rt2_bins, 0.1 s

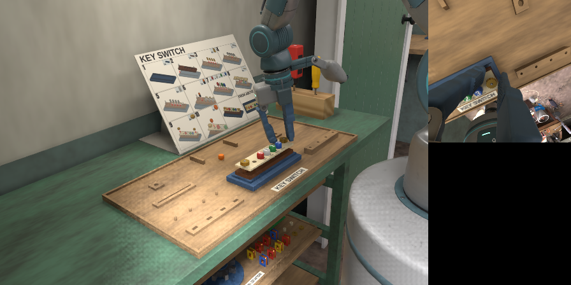R 491 -20 69, -6 -16 -99, -30 -94 17, 29. Camera -243 485 442, 85 -35 -40, -41 -91 -6

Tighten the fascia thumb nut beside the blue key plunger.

0 129 129 128 128 127 145 173
